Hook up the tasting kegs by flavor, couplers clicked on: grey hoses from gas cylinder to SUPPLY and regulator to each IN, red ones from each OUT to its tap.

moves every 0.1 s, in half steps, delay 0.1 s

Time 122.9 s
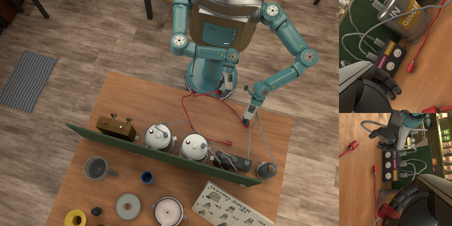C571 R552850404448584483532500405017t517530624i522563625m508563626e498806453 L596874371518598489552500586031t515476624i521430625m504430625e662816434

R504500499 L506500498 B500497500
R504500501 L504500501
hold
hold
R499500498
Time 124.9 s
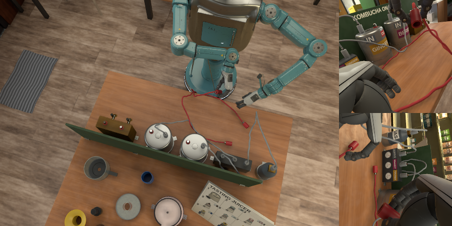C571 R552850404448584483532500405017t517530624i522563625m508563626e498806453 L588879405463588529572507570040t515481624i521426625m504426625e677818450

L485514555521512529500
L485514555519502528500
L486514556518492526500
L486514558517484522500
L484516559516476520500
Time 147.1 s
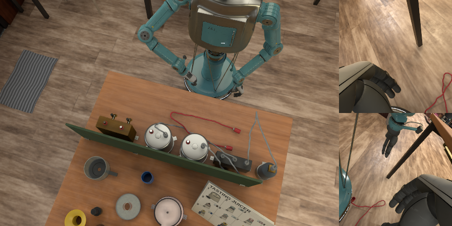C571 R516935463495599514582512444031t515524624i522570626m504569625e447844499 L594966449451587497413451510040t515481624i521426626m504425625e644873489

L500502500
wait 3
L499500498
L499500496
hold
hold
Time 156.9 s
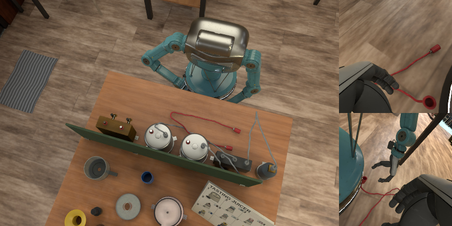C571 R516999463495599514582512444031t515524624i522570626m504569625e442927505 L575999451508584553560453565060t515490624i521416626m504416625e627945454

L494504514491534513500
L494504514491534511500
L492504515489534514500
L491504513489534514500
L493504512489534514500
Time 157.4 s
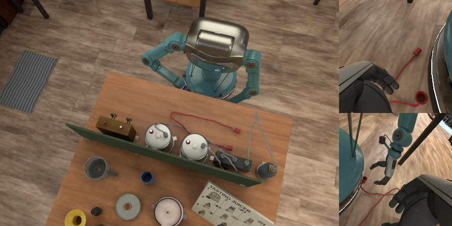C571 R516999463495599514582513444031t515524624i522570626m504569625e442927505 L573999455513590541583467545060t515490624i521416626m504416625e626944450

L494502514488534514500
L494504514488534514500
L494504514489532514500
L495502510491526511500
L497502509492520509500
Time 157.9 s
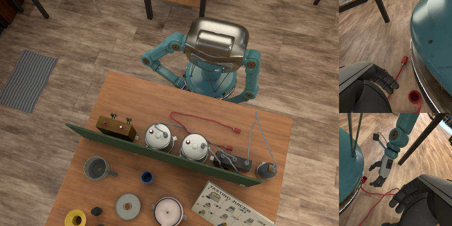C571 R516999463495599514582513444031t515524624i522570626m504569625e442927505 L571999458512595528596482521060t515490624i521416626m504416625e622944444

L497502505495512506500
L499500502
hold
hold
L497508505
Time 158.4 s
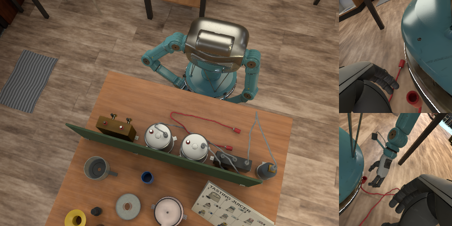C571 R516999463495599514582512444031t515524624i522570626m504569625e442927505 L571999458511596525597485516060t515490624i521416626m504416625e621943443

L497516509500502500500
L496522514
L496526516500504500500
L496522516
L497516511501502502500
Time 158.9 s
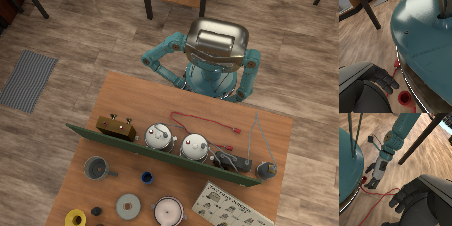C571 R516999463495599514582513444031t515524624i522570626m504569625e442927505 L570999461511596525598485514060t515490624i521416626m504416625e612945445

L498512515
L498508513500502500500e492506521
hold
hold
hold
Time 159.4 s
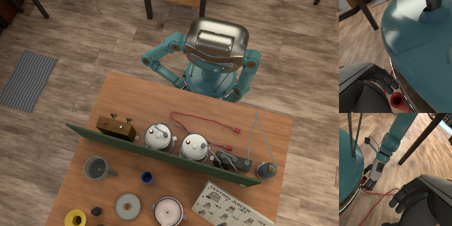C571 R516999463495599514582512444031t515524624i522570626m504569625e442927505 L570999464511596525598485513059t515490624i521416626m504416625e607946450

Lt500496500i500502500m500503500
Lt500494500i500505500m500505500
Lm500505500
Lt500495500i500505500m500505500
Lt500496500i500505500m500505500
Lt500496500i500505500m500505500
Lt500496500i500505500m500505500
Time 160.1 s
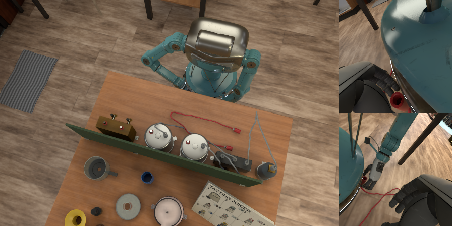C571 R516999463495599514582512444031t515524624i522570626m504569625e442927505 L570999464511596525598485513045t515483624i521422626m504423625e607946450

Lt500496500i500506500m500505500
Lt500496500i500506500m500505500
Lt500496500i500506500m500505500
Lt500496500i500506500m500505500
Lt499496500i500506500m500505500
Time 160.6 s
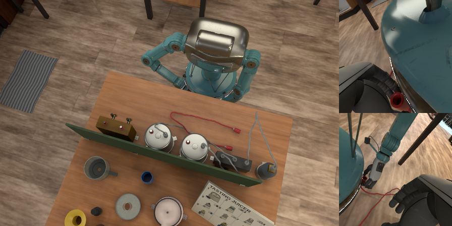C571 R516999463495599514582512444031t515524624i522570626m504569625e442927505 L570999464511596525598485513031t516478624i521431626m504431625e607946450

Lt499495500i500506500m500505500
Lt500495500i500506500m500505500
Lt500499500i500501500m500505500
Lm500505500
Lm500505500
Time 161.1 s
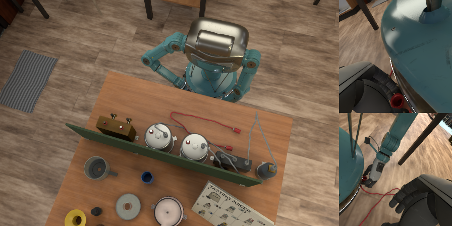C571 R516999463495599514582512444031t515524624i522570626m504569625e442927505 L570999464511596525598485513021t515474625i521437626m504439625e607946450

Lt501493498i500506498m500500499
Lt501485496i500510497m500502498
Lt501484496i500511497
Li499511497m500504498
hold
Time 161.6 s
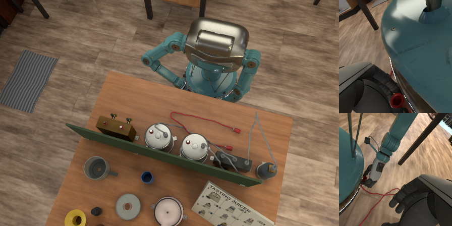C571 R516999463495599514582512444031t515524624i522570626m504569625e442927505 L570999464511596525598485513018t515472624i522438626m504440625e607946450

Lt502487497
hold
hold
hold
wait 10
L502490493
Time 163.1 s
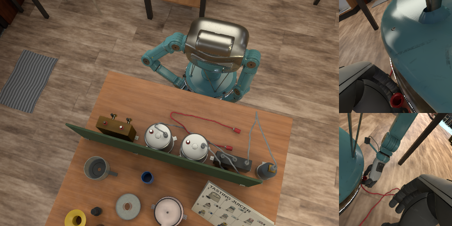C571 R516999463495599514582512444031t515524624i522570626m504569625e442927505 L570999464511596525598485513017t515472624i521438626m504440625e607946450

L502480485498500499500
L500464479494502500500
L495446476494504502500
L493434469492504502500
L491428469490502501500t502485496i499512496e587488533
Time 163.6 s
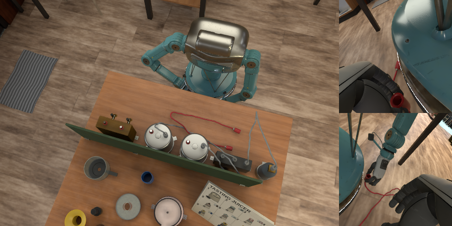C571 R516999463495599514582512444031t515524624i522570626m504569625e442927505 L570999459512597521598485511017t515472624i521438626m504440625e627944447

L491424471490502501500t502483495i499513495m501505498e572486533
L490424474490504501500t503481495i499514495m501506498
L487422479490504501500
L486422481492502500500
L487422483492502500500
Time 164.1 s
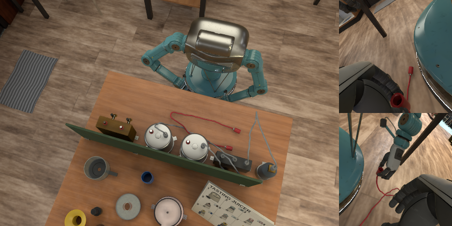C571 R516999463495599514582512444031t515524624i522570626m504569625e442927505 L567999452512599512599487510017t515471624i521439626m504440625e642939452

L487424485492504500500
L488432489492504500500
L491446490494502500500
L494466495
L498486499
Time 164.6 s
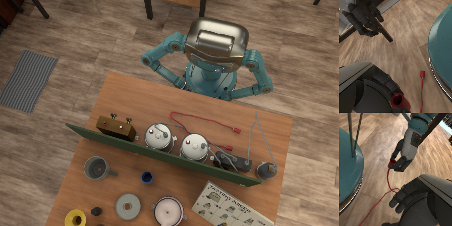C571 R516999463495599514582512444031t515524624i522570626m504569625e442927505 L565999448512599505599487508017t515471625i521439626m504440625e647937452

hold
hold
hold
R500498500 L499498498
R500492500e502492506 L499492498498502501500e501492502
R498482499498500501500e505484509 L499482498e500482506
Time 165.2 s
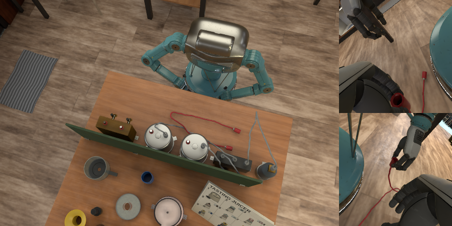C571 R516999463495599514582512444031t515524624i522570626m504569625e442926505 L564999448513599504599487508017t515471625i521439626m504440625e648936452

R499472498e507474510 L500472500e499474511
R500464500e507466510 L500464500e499466511
R500456500e507460508 L500456500e498460509
R500450500e505456509 L499450498t502484496i499512496m500505498e500456508
R500448500e505456509 L500448500t502487496i499511496m500504498e502456508
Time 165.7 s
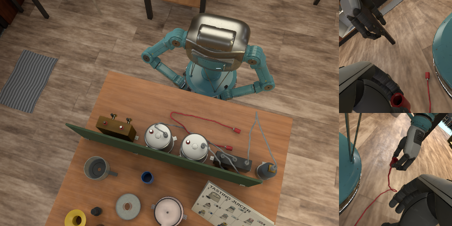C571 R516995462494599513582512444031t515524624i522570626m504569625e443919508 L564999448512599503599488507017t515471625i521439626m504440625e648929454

R500452500e505458509 L500452500e502456508
R500458500e506458507 L500458500e500458506
R500460500e506458507 L500460500t502486496e498458507
R500458500e506458507 L500458500498500501500t502485496e500456506
R500460500e506458507 L500458500t502484496i499512496e498456507
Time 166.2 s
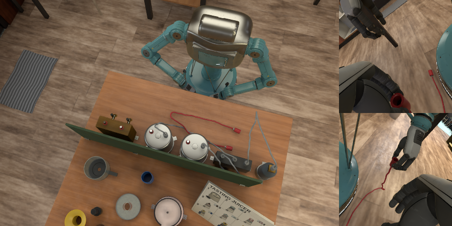C571 R515982462494599513582512444031t515524624i522570626m504569625e445905510 L564994447512599503599487508017t515472624i521439626m504440625e648915456

R500460500e506456505 L500458500t502483495i499513496m501504498e498456507
R500456500e506456505 L498456501t502481494i499514495m501505498e498456507
R500456500e506456507 L498458501e497456505
R500458500e506456507 L501458502e497456505
R500460500e506456505 L500458500t502482495e498456507
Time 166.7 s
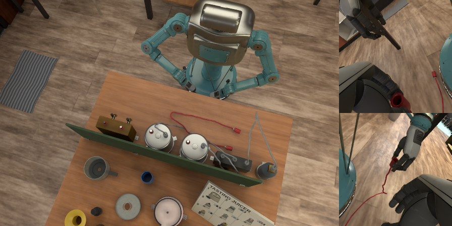C571 R515971462494599513582512444031t515524624i522570626m504569625e446896511 L564983447512599502599488508017t515471624i521439626m505440625e647905458

R500458500e506456505 L500458500e498456507
R500458500e506458507 L500458500e497456505
R500458500e506458507 L501458502e499456504
R501460502e506458505 L500460500e497458505
R501460502e506458505 L500460500502500499500e498458507
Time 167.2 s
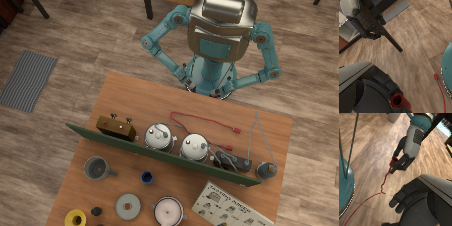C571 R515960462494599513582512444031t515524624i522570626m504569625e448884513 L564972448512599503599488508017t515472624i521439626m505440625e647893459

R500460500e506458505 L501460502e498458507
R500460500e506458507 L500460500e498456507
R501460502e506458507 L500458500e497456505
R500458500e506458507 L500456500e499456504
R500460500e506458505 L500460500e498458507
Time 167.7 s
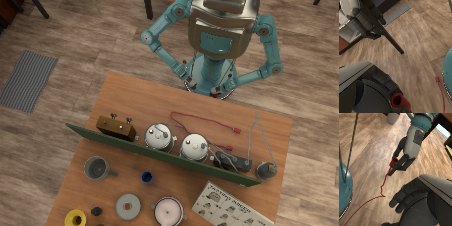C571 R516948462494599513582512444031t515524624i522570626m504569625e450870515 L564960448512599503599488508017t515472624i521439626m505440625e646880461

R500460500e506458505 L501460502e498458507
R501460502e508460506 L501460502e498458507
R501464502e508460506 L500462500e496458507
R500470500e512462505 L500470500e493460506
R500478500e509470503 L500478500e493468506
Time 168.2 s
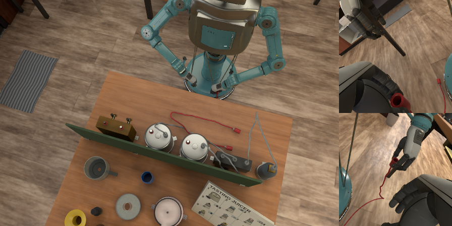C571 R516938463494599513582512444031t515524624i522570626m504569625e452860516 L564950448512599503599487508017t515472624i521439626m505440625e645868463

R500486500502500499500e507484504 L501486502e495482506
L501494502502500499500e499494504
R500498500
hold
hold
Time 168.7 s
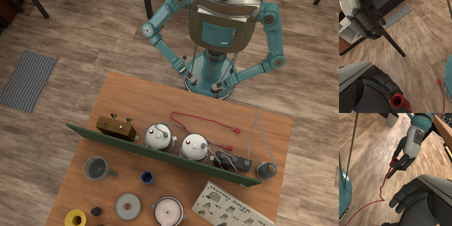C571 R516935463495599514582512444031t515524624i522570626m504569625e453858517 L564948448513599504599487507017t515472624i521439626m505440625e644866464

hold
hold
hold
hold
hold
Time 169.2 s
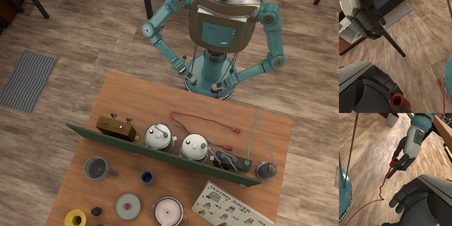C571 R516935463495599514582512444031t515524624i522570626m504569625e453858517 L564947448513599504599487507017t515472624i521439626m505440625e644866464

hold
R492498500500506494500t500496500i499503500m500504500 L497482497500502500500
R486496502502514487500t500494500i499506500m500506500 L492462494501504502500
R480494504504520478500i500505500 L483434492499508502500
R476494505505524474500 L478412490499512504500
R473494506507526473500 L476400488499514504500
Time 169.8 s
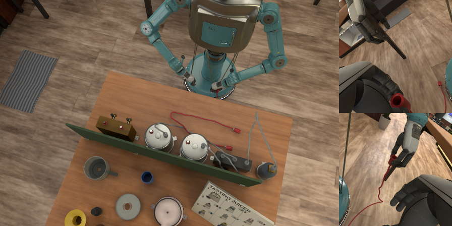C571 R513934463508598516576504435041t515519624i521575626m504575625e449855521 L562937447511599503599489503017t515472624i521439626m505440625e646863460

R473496506507526473500 L477400486501514504500
R473496506504526472500 L478400488501514504500
R472496504504526472500 L478400488501514504500
R473494506505526474500 L476400488501514504500
R475494506506526471500 L475402487499514504500
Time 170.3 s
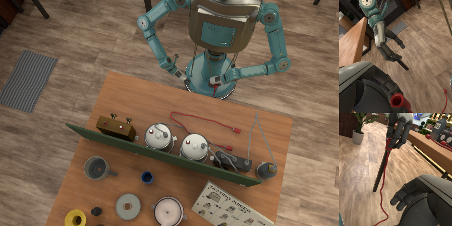C571 R507933465536592515558491419042t515518624i521575626m504575625e446852529 L556910444508600502599493490017t515472624i521439626m505440625e645857450

R475496507506526471500 L476402488499514504500
R475496507504526472500 L478400488501514504500
R475496507505526474500 L478400488501514504500
R475496507506526471500 L476400488501514504500
R475496507506524471500 L476400488499514504500
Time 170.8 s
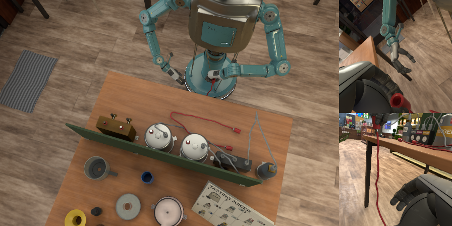C571 R501931466559580509536484408042t515518624i521575626m504575625e449855538 L550886441504600501598496479017t515472624i521439626m505440625e640851441

R477496507505524474500 L478400488499514504500
R477496507505526474500 L480400487502514506500
R477498507506526471500 L478400488502514506500t501482495i500514495m500506497
R477498507506526471500e535522527 L478400488499514504500
R478498509505526474500e542524529 L480400489499514504500
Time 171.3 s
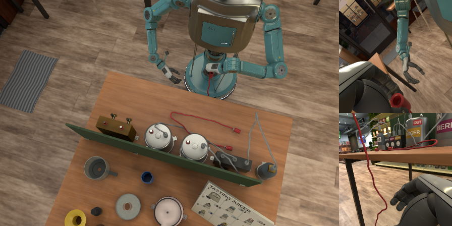C571 R495930468579562496508483402042t515518624i521575626m504575625e455858545 L544859437500600501594501466017t515472624i521439626m505440625e630840430

R478498511505526474500e539520526 L483400492501512504500
R478496509504526472500e539520520 L485400492501510504500
R478498509506526471500e545522518 L486400494501502504500
R478498509507524473500e542518515 L488398495499492504500
R479498508507524473500e539516513 L491398498501486504500
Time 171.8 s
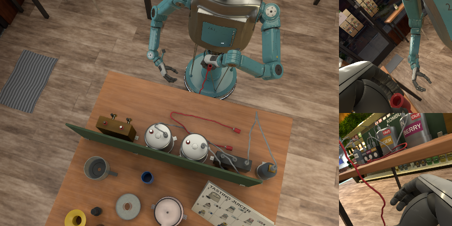C571 R489928469589538476478490403042t515518624i521575626m504575625e468865552 L539830435496600502591504458017t514472624i522439626m504440625e618822421

R479498508505526474500e534514511 L494396502501486504500
R483498507504522478500e532512509 L497398503501486504500
R487498506504516484500e527510507 L499398504501486504500t504482495
R495500504502508491500 L502398508501486504500
R498500501 L503398510502486506500
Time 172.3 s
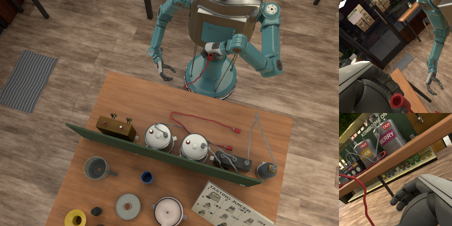C571 R484927471589522460459500409042t515518624i521575626m504575625e476868554 L538802436492600502595508471017t514472624i522439626m504440625e613804419

L504398513499486504500
L505398515499486504500
L508400519501486504500
L508400521501486504500
L507402523501486504500e501416523
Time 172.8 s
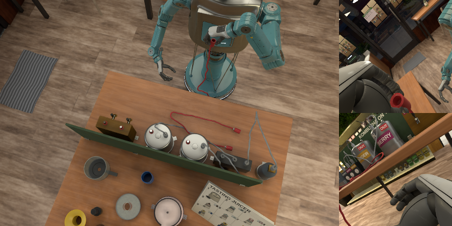C571 R484927471589521460459500409042t515518624i521575626m504575625e476868554 L539775440488599501598512483017t515472624i522439626m504440625e609783421

L507402525502486506500e515410529
L507410523501486504500e514422531
L508422521499488504500e503434530
L505438517501490502500e507446529
L505448515501494502500e510452528
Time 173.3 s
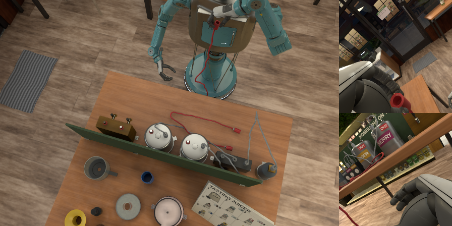C571 R484926471589521460459500409042t515518624i521575626m504575625e476868554 L541751446485599500599515495017t515472624i522439626m504440625e611763429

L503460512501494502500e509466522
L503472510
L501486504499498502500
hold
L500500500
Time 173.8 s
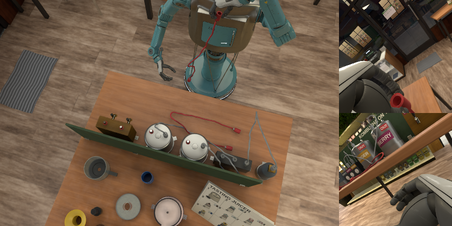C571 R484927471589521460459500409042t515518624i521575626m504575625e476868554 L541743448483599500599517499017t515472624i522439626m504440625e612758433

hold
hold
hold
hold
hold
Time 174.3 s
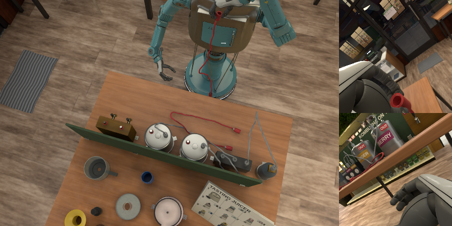C571 R484927470589521460459500409042t515518624i521575626m504575625e476868554 L541743448483599500599517499017t515472624i522439626m504440625e612758433

hold
hold
hold
hold
hold
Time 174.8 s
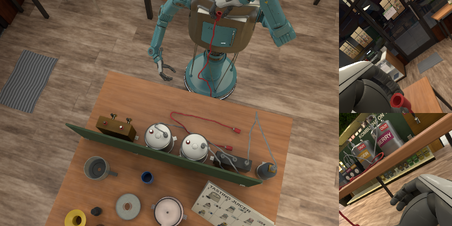C571 R484927470589521460459500409042t515518624i521575626m504575625e476868554 L541743448483599500599517499017t515472624i522439626m504440625e612758433

hold
hold
hold
hold
hold
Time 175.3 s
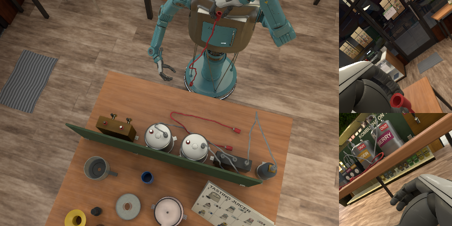C571 R484927470589521460459500409042t515518624i521575626m504575625e476868554 L541743448483599500599517499017t515472624i522439626m504440625e612758433

hold
hold
hold
hold
hold
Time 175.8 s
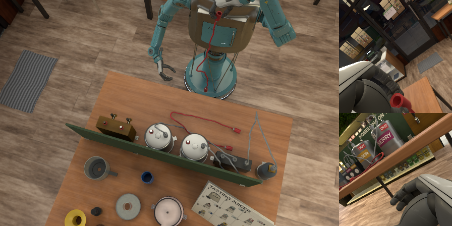C571 R484927470589521460459500409042t515518624i521575626m504575625e476868554 L541743448483599500599517499017t515472624i522439626m504441625e612758433

hold
hold
hold
hold
Lt504482495i498515495m500504499
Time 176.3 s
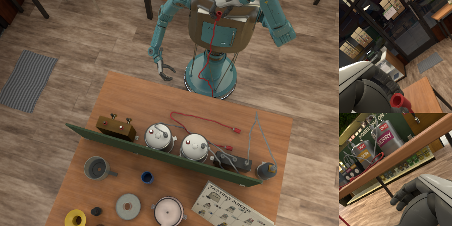C571 R484927470589521460459500409042t515518624i521575626m504575625e476868554 L541743448483599500599517499017t515472624i522439626m504441625e612758433

hold
hold
hold
hold
hold
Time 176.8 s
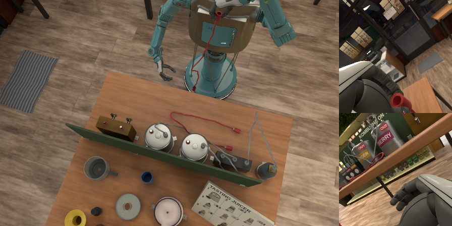C571 R484927470589521460459500409042t515518624i521575626m504575625e476868554 L541743448483599500599517499017t517472624i521439626m504441625e612758433

hold
hold
Lt501482495m500504498
hold
hold
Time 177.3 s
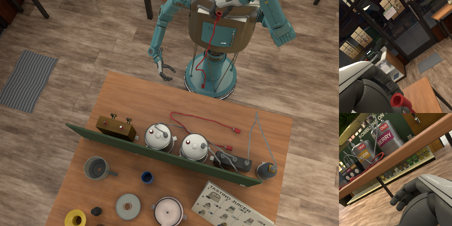C571 R484927470589521460459500409042t515518624i521575626m504575625e476868554 L541743448483599500599517499017t516471624i521439626m504441625e612758433

hold
hold
hold
hold
hold
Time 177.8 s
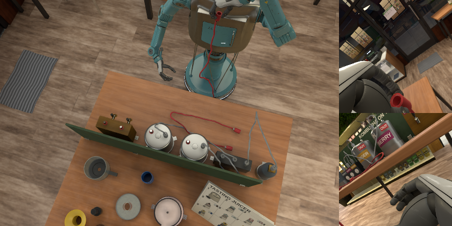C571 R484927470589521460459500409042t515518624i521575626m504575625e476868554 L541743448483599500599517499016t516472624i521439626m504441625e612758433

hold
hold
hold
hold
hold
